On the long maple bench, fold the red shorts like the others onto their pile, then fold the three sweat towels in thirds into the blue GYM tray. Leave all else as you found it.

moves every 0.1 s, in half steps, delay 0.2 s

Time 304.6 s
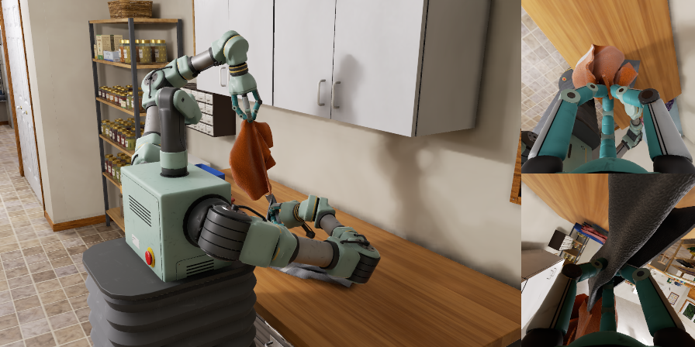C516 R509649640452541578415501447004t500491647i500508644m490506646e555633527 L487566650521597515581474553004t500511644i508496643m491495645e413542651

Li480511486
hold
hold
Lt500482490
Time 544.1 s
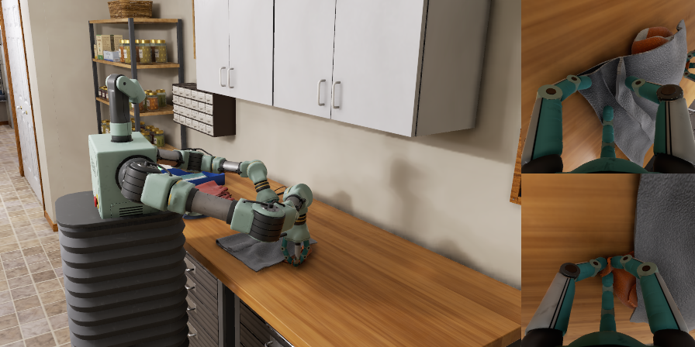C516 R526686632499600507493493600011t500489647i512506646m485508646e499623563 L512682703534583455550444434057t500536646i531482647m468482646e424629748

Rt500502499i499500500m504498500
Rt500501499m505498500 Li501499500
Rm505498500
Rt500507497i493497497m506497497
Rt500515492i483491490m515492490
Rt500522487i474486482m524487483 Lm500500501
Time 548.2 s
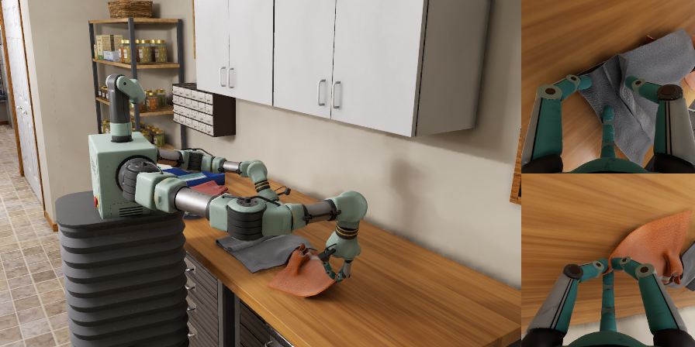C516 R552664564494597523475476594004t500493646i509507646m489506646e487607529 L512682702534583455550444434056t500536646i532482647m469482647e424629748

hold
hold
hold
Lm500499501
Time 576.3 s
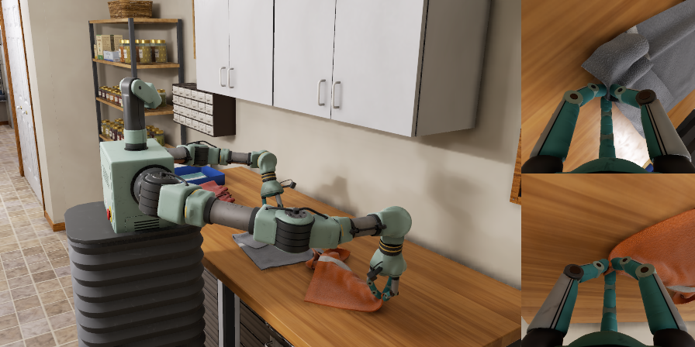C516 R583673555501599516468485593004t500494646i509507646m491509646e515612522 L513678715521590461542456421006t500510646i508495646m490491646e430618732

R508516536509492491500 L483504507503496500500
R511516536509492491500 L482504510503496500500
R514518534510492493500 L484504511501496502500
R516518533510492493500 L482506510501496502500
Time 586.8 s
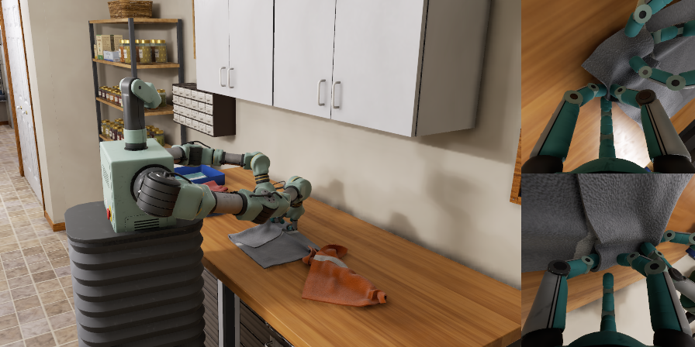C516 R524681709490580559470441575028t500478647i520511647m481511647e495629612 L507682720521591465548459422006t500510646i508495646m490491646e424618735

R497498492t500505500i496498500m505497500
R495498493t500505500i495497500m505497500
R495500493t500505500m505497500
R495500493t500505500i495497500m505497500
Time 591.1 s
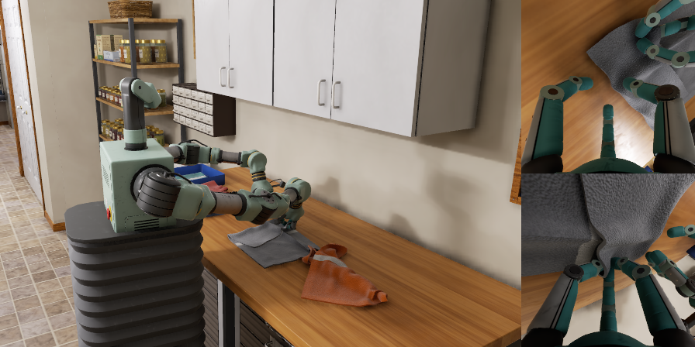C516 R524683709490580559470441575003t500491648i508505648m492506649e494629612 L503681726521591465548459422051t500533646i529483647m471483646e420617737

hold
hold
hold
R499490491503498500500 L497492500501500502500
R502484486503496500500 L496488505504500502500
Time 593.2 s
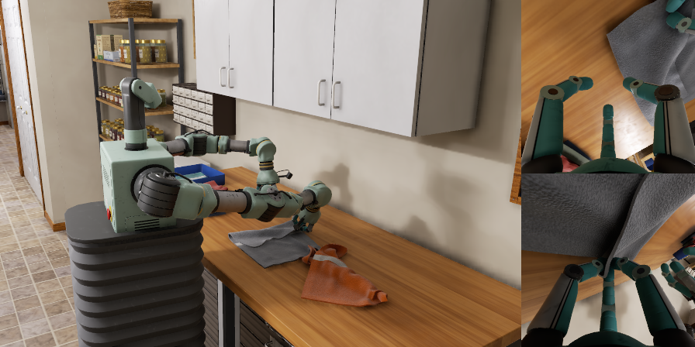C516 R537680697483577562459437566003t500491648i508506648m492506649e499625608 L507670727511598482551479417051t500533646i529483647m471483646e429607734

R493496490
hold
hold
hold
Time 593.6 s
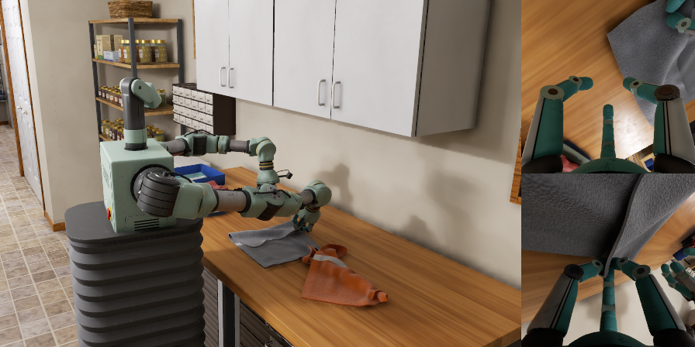C516 R537680697483577562459438566003t500491648i508506648m492506649e499624609 L507670727511598482551479417051t500533646i529483647m471483646e429607734

hold
hold
R490494490
hold
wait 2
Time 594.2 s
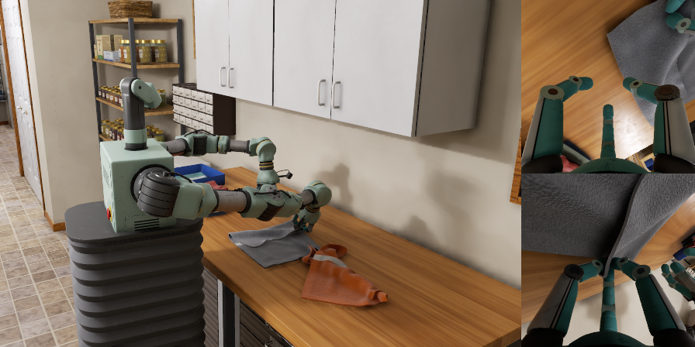C516 R536680697483577562459438566003t500491648i508506648m492506649e499625608 L507670727511598482551479417051t500533646i529483647m471483646e429607734

hold
Rt500515492i484490489m518488488
Rt500504496i494495494m508494493
Rt500483499i513506498m488506498
Rt500472499i526514499m474514498
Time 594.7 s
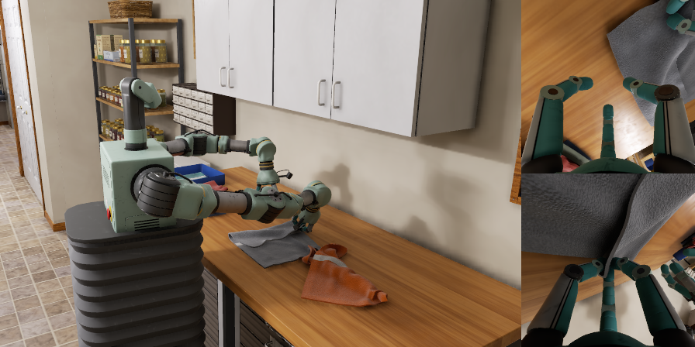C516 R536680697483577562459438566003t500491648i508506648m492506649e500626607 L507670727511598482551479417051t500533646i529483647m471483646e429607734

Rt500473500i529516500m471516499
R493496493t500480499i521512500m479512500
Ri509505500
Rt500495500
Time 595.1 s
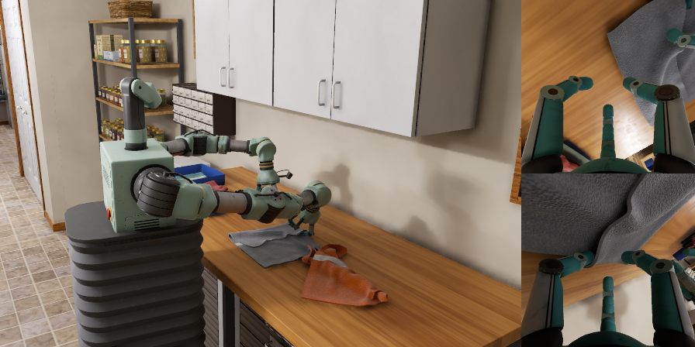C516 R536680697483577562459438566046t500468647i527515647m474515647e500626607 L507670727511598482551479417051t500533646i529483647m471483646e429607734

Rt500496501
Rt500496501
hold
Rt500495501
hold
hold
Rt500494501
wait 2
R502492479
R509486464t500494501
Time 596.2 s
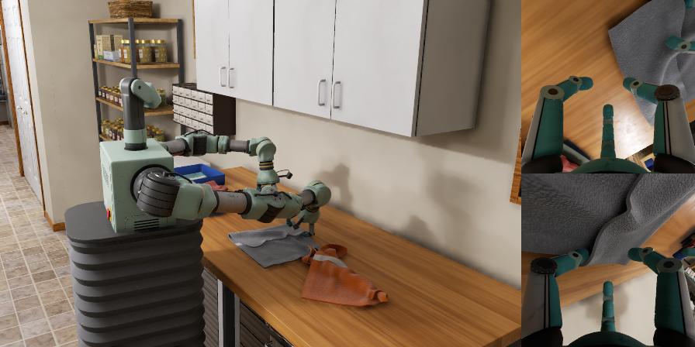C516 R536680697483577562459438566066t500460647i536521647m464521647e500626607 L507670727511598482551479417051t500533646i529483647m471483646e429607734

R512476458497500500500
R505466462493498497500t500496500
R491458472486496498500t500500499
R474454479482494495500t500503499
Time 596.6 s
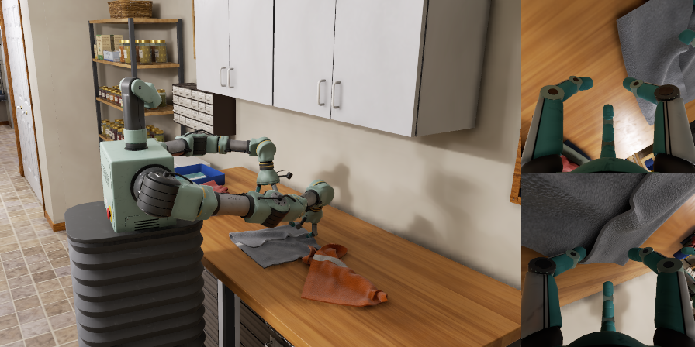C516 R538678693483577561459438567069t500455647i536521647m464521647e503627601 L507670727511598482551479417051t500533646i529483647m471483646e429607734

R455454485479494495500t500504500
R441454485477494494500t500503500e508478497
R424454482477494494500t500502500e507482493
R416454481478494493500
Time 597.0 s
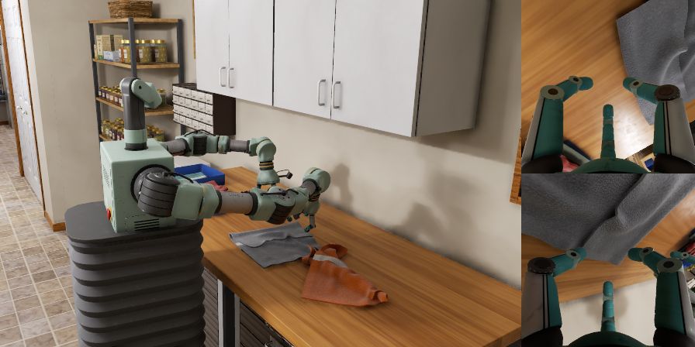C516 R535671689484584552455447572068t500457647i536521647m464521647e507623598 L507670727511598482551479417051t500533646i529483647m471483646e429607734

R419458481482496495500
R431470485486496498500
R458482488
hold
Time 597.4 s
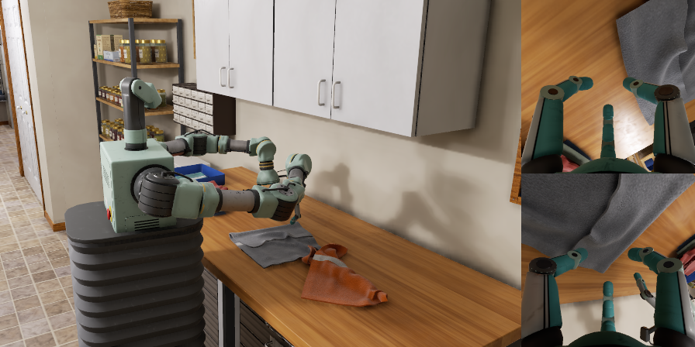C516 R519663685486591538450460577067t500458647i536521647m464521647e509619595 L507670727511598482551479417051t500533646i529483647m471483646e429607734

hold
hold
R498498497500500500500
hold
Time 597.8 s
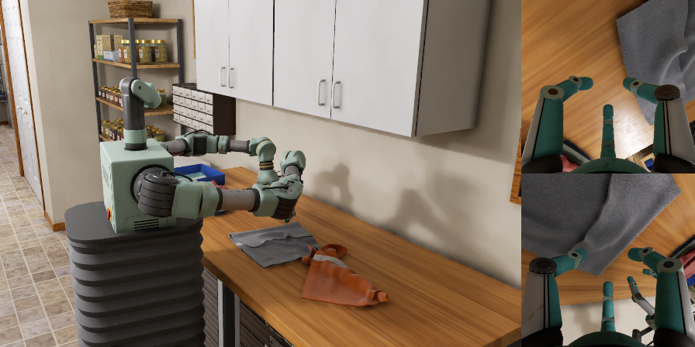C516 R516661685486592536450462578067t500458647i536521647m464521647e510618595 L507670727511598482551479417051t500533646i529483647m471483646e429607734

R492498496497502500500 L499498496501500502500t500508500i507496500m493496500
R483502493493504497500 L506498491503502500500
R469508490485508496500 L515500483504504502500i506497500
R454514486479512495500 L523502477507504503500
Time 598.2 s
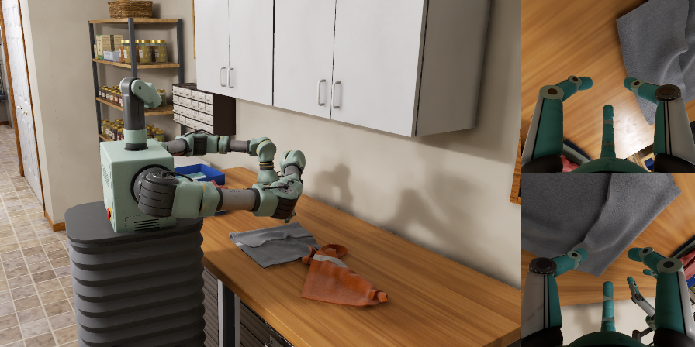C516 R515661684486593535450463578067t500458647i536521647m464521647e510618595 L507670727511598482551479417057t500537646i531482647m469482647e429607734

R445518484475514493500 L525504473508504504500
R440518483473514492500 L528504473508504504500
R440520483473514492500 L529504472508506504500
R440520483473516492500 L529504472508506504500
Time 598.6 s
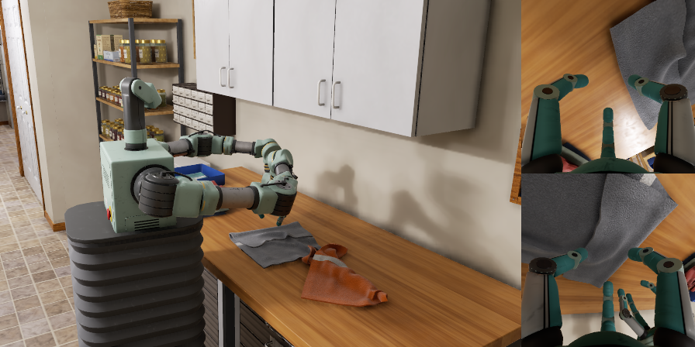C516 R507665682492597523455476586067t500458647i536521647m464521647e508617598 L511671723508599486549484414066t500541646i535480647m464480646e434606731

R441520482473516492500 L528506471508506504500
R441518482473516492500 L528506471509506503500
R447518483474514494500 L526504474509504503500
R456514486479510495500 L520502479507504503500
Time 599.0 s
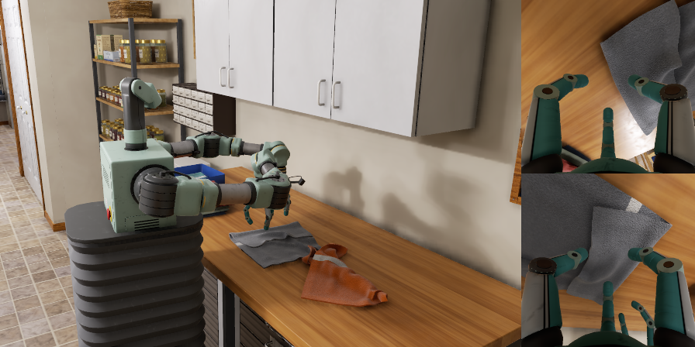C516 R496669679499600506464494593067t500458647i536521647m464521647e505615604 L517673719505599490546489412066t500541646i535480647m464479646e443606725

R472508491486506498500 L511500485
R485502493
hold
hold
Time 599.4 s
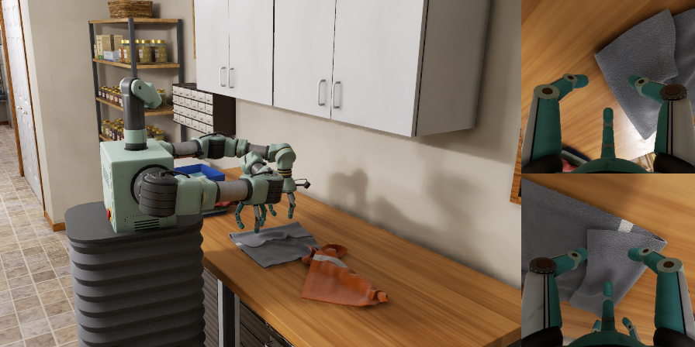C516 R489672677502600493470507595067t500458647i536521647m464521647e500613611 L521674716503600494544493411066t500541646i535480647m464479646e448606720

hold
hold
R499498498 L498496497
R500498500
R504500502
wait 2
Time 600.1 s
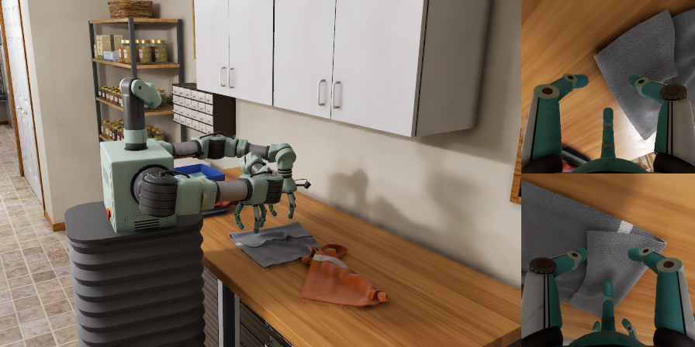C516 R489672677502600493470507595067t500458647i536521647m464521647e500613611 L521674716503600494544493411066t500541646i535480647m464479646e448606720

hold
L498496494
L502496489 B500500502
L509496482500502500500 B501501506
L515498473500506500500 B501502511
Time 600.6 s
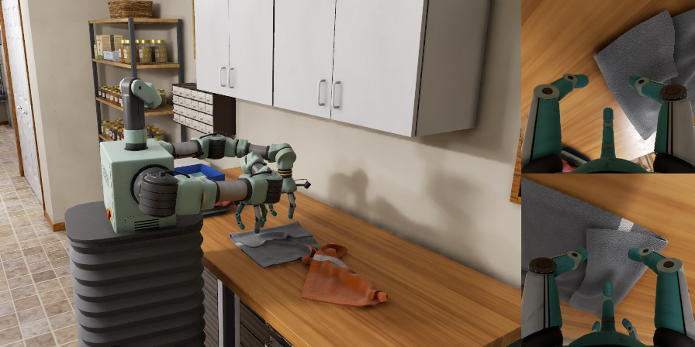C516 R490673677502600493470507595067t500458647i536521647m464521647e500613611 L521674716503600494544493411066t500541646i535480647m464479646e449606720

L519498465500508500500 B502502514
L524498457500508500500 B502503517
L529496451502508499500 B503503519
L531496447502508499500 B503503521
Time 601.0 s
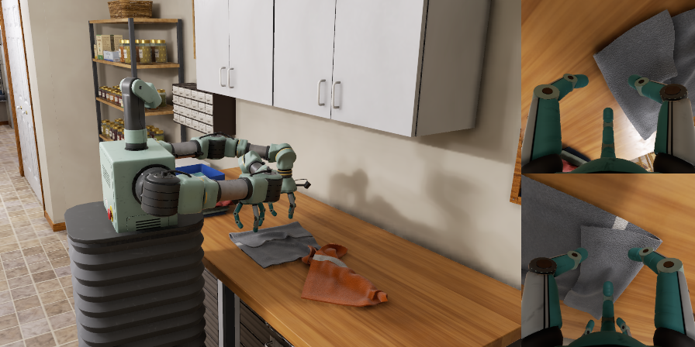C516 R488673680502600493467507594067t500458647i536521647m464521647e499613615 L521674716503600493544493410066t500541646i535480647m464479646e448606719

L533496446500510500500 B502503521
L533496446500510500500 B502504521
L528496449500510500500 B502503519
L525496456502508499500 B502503517
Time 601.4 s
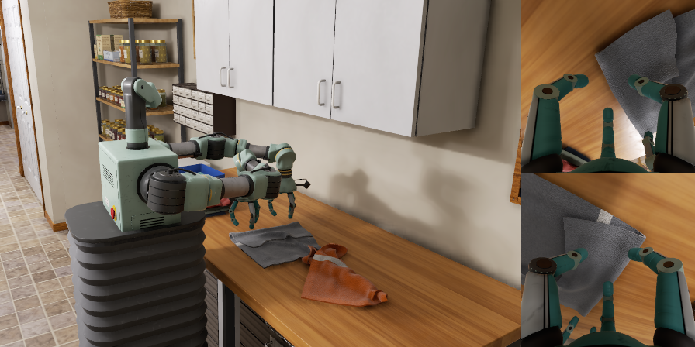C516 R483673688502600493461507592067t500458647i536521647m464521647e499613623 L521674716503600494545493411066t500541646i535480647m464479646e448606718

L520498462500506500500 B502502514
L515498470500504500500 B502502510
L510498479 B501501506
hold
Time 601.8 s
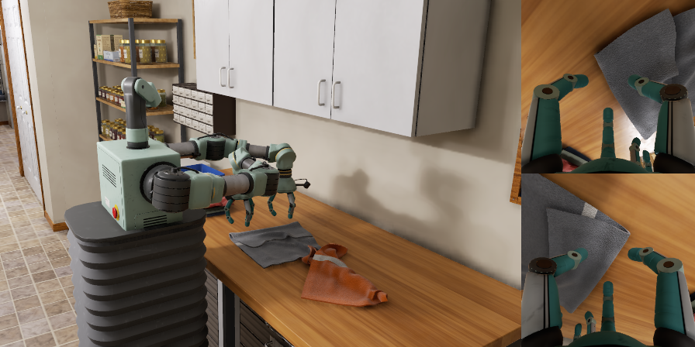C516 R479673693503600493456507590067t500458647i536521647m464521647e498613630 L521674716503600494544493411066t500541646i535480647m464479646e448606715

hold
hold
hold
hold
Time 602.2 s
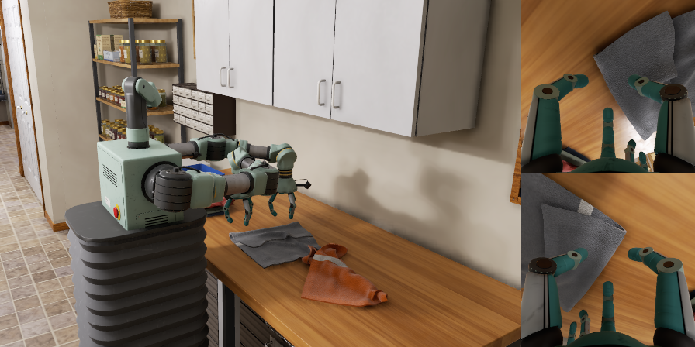C516 R478673694503600493456507589067t500458647i536521647m464521647e497613631 L521674715503600494544493411066t500541646i535480647m464479646e449606714

hold
R499504496 L497502495
R498510494 L498510494500502500500
R500520493502498499500 L498518494
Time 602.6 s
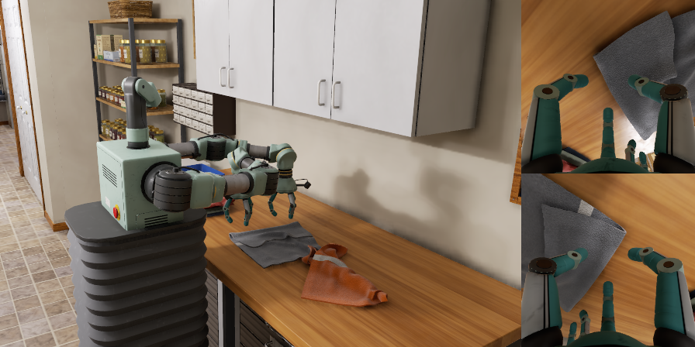C516 R478673694503600493456507589067t500458647i536521647m464521647e497613631 L521674716503600494544493411066t500541646i535480647m464479646e449606714

R498526494503498500500 L498524494503504500500
R497532492 L495528493503504500500
R498532494501498502500 L497528495503504500500
R500532493501496502500 L497528495502504499500
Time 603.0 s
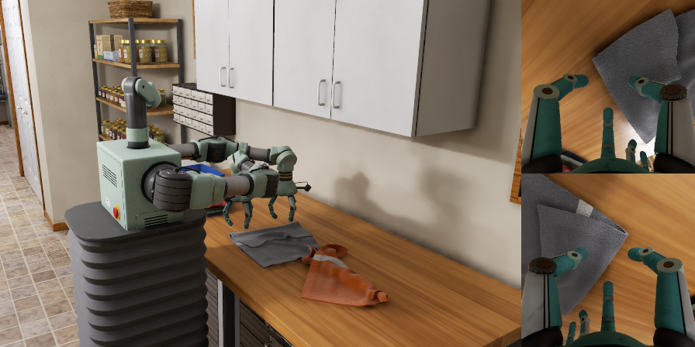C516 R478676694503600494455507589067t500458647i536521647m464521647e498616630 L521677715503600494543493410066t500541646i535480647m464479646e450608713

R500530493 L497528495502504499500
R498526494502498499500 L498524494
R498518494502498499500 L499516496501502502500
R498508494
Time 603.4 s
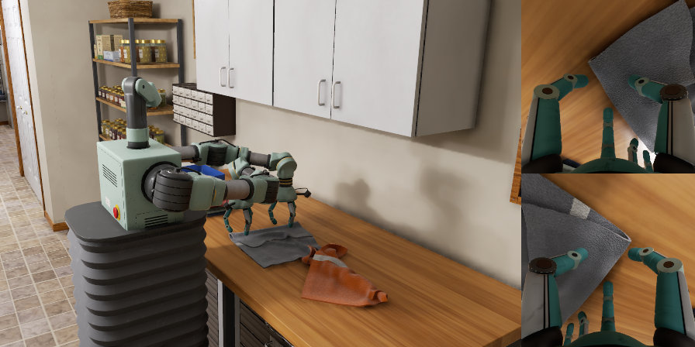C516 R478683693502600495453506588067t500458647i536521647m464521647e498620629 L521683715502600495541494409066t500541646i535480647m464479646e450612712

R499502496
L495498496
hold
Lt500501501
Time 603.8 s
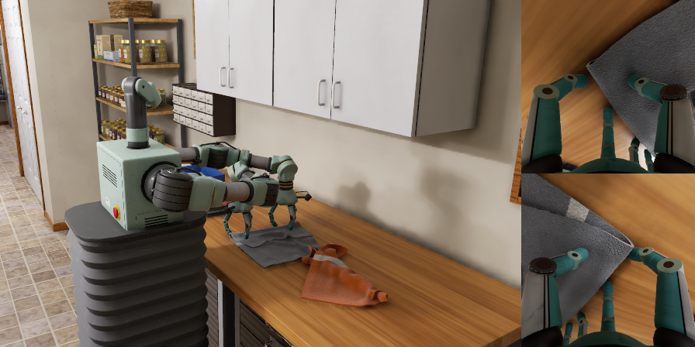C516 R478685693503600495452505588067t500459647i536521647m464521647e497622629 L522686715502600495540495408066t500541646i535480647m464479646e451613710

hold
hold
R497498500t500505500i495497500m504497500 L496498498t500495500i496503500m504502500
R497498502 L493498500
R495498506 L491498504t500494500i496502500m504502500
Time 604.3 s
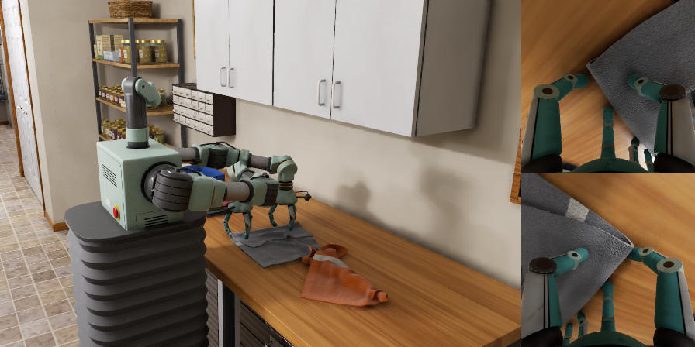C516 R478686693503600495452506588067t500459647i536521647m464521647e497622629 L522686715502600495540495408066t500541647i535480647m464480646e451613711

R491498509t500505500i496498500m505498500 L489498508500498497500t500494500i496502500m504502500
R491498511t500501500i498499500m501500500 L490498510t500497499i497502499
R491498511500498500500t500505499i493496498m507497498 L490500510t500490497i488507496m512507496
R491500511t500510498i488493496m511493497 L490498510500498500500t500497499i497502499m503502499
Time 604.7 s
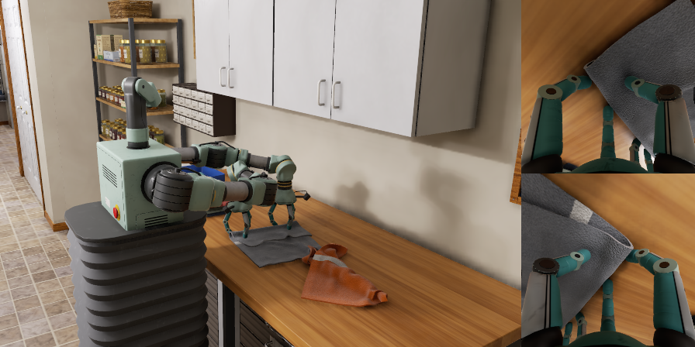C516 R477685694503600495452506588056t500463647i530518647m469518647e496622630 L521685716503600495540494409055t500535647i531482647m469482647e450613712

R492500510t500513497i485491495m514492496 L489498508t500491498i491505497m509505497
R491498509t500511497i488493496m512493496 L489498508500498500500t500488497i487507496m512507496
R491498509500500500500t500507499i494497499m507496499 L490498510t500491498i491505498m509505498
R492498510t500503500i500500501m501499501 L490498510500498500500t500495500i497502500m503502500
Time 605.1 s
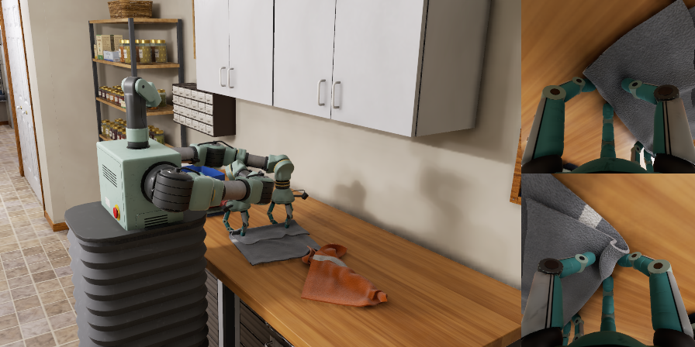C516 R475686697503600495452506587033t500472645i518511643m479512644e493622632 L519686718503600494541494409039t500530645i523487644m476486644e448613714

R491498511t500500501i502501502m498501502 L491496509i502499502m499499502
R493498507t500500501i503501502 L492496506t500500501i503498502m497499502
R493498505t500500501i503501502m497502501 L492498503t500500501i503498502m497499502
R498498501500498500500t500500501i503502502m497502502 L493498500500500500500
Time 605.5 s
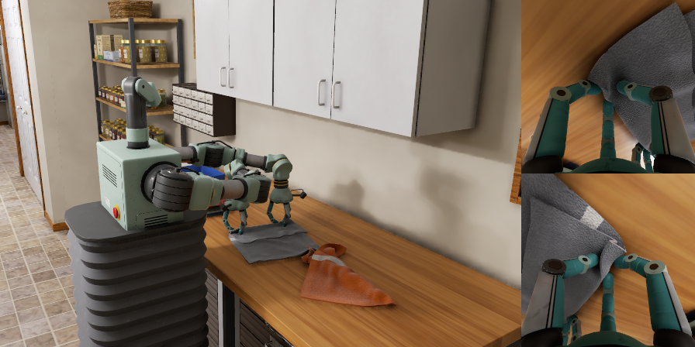C516 R474686700503600494452506587027t500475645i516509644m482510644e491621635 L518686721503600494542493410027t500523645i517490644m482489644e446613716

R497498500 L496498498i502499501m498499501
Li502499501m498499501
hold
Lt500500501m499499501
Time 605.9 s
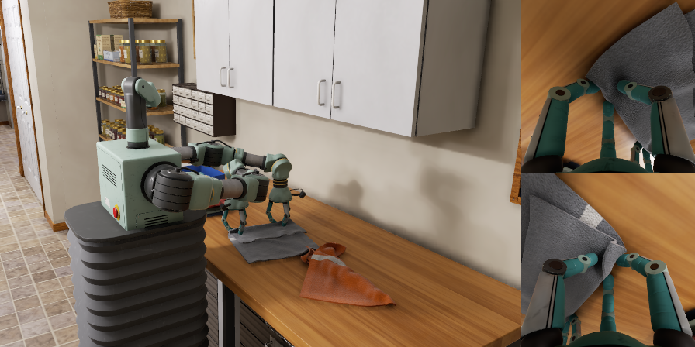C516 R473686700503600494451507587032t500474646i519511645m479512646e489621636 L517686721503600494542493410031t500524646i520489645m480489645e446613717

hold
Ri501500500m499500500 Lm499499500
Rt500502500i499499500m501499500 Lt500498499i498501500m502501499
R501500494499500498500t500509497i491494496m510494496 L498500494499498498500t500491497i490506497m511506496
R503500493498502497500t500516493i482489490m519489490 L500500493496498498500t500484493i481511490m520511490
R501500492495502496500t500521490i476486485m524486485 L500500493496500498500t500480491i476514486m524514486
R501500492495500496500t500517492i482490488m519489488 L498498494494500499500t500483492i481511488m520512488
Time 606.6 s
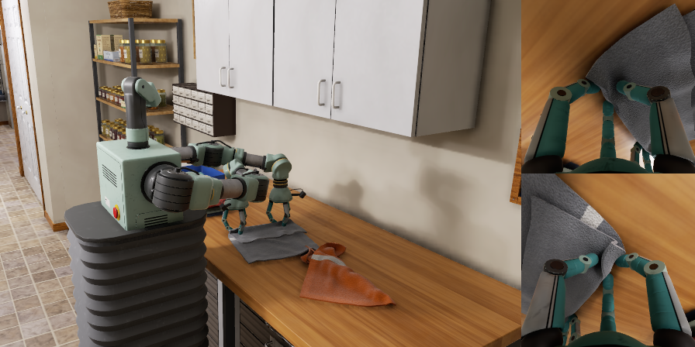C516 R474686700504600493451508587024t500477645i515509644m483510645e489621636 L517686721504600493543492410024t500521645i516491645m483490645e446613717

R500498490495500496500t500513495i488493493m513492493 L499498491493500497500t500487494
R502498489496500498500i488493493 L500498490
R502498489496500498500t500513495i487492493 L502498489495500496500t500487494i486509491
R502500489493500497500t500514493i486491491m511491492 L502498489495500496500i485509491m515509491
